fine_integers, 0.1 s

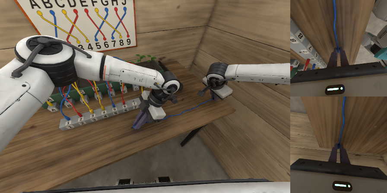R 510 -438 32, 19 -53 -83, 95 30 2, 11. L 360 26 29, -14 46 -87, -94 -33 -2, 11. Base. Camera 150 -4 466, 67 -3 -75, -5 -100 0
51036,-43819,3225,15459,21057,-4545,1093,35954,2613,2949,-22680,16032,5714,1115,0,0,0

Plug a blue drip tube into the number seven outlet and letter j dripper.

50744,-42392,7829,16535,20882,-3601,15,35841,2514,6189,-23521,15301,4591,50,-7,2,1
